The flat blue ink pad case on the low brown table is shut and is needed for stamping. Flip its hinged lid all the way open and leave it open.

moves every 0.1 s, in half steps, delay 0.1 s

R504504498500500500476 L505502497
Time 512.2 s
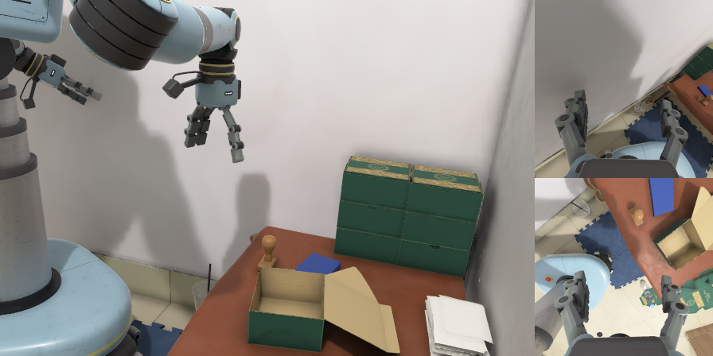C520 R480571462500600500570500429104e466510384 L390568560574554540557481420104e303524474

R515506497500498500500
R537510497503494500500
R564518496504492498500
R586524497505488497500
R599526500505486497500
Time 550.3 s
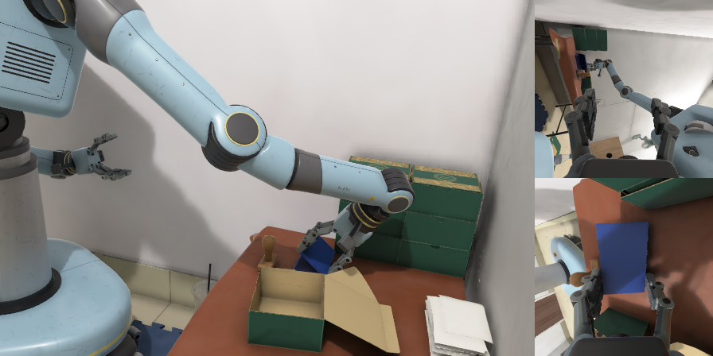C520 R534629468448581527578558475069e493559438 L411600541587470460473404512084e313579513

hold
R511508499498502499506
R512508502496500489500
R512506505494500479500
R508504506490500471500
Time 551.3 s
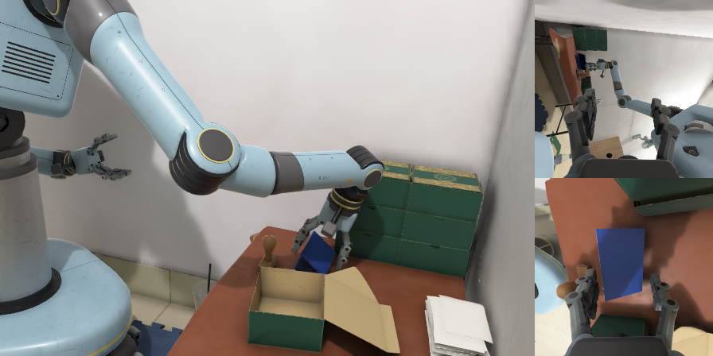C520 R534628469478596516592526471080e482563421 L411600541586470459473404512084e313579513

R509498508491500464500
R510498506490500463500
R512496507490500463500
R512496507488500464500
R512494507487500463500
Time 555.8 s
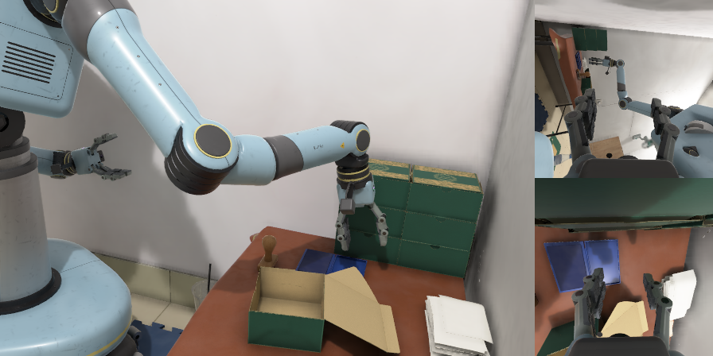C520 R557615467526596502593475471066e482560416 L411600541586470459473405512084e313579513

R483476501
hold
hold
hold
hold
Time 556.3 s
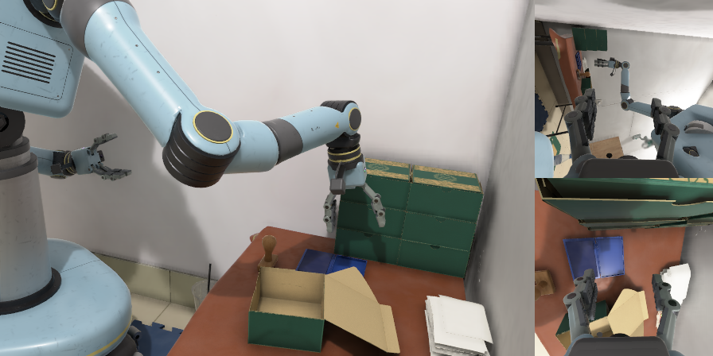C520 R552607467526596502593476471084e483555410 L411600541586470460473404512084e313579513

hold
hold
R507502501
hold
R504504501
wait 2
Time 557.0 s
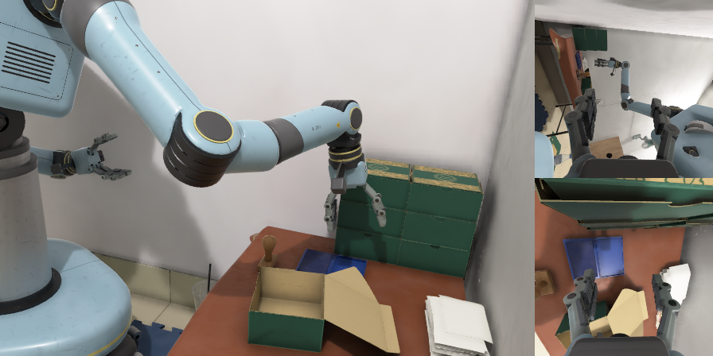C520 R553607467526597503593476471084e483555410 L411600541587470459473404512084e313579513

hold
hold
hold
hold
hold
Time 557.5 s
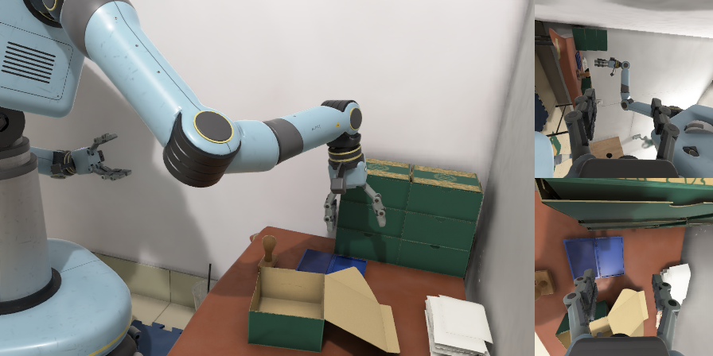C520 R552607467526597503593476471084e483555410 L411600541587470459473404512084e313579513

hold
hold
hold
hold
hold
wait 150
done
